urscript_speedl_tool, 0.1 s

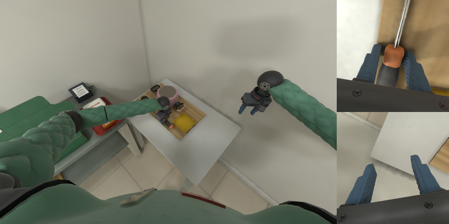R 409 593 431, 0 100 0, -100 0 8, 52. L -35 886 564, 0 100 0, 72 0 69, 35. Base. Head 5 53. Camera 1661, 0 81 59, 100 0 0

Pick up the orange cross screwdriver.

speedl(in_tool([0.000, 0.000, 0.000, 0.00, 0.00, 0.00]), a=5) # right
rq_move(134) # right
speedl(in_tool([0.000, -0.003, 0.006, 0.00, 0.00, 0.00]), a=5) # left
rq_move(255) # left
set_base([0.000, 0.000, 0.00])
set_head([0.00, 0.00])
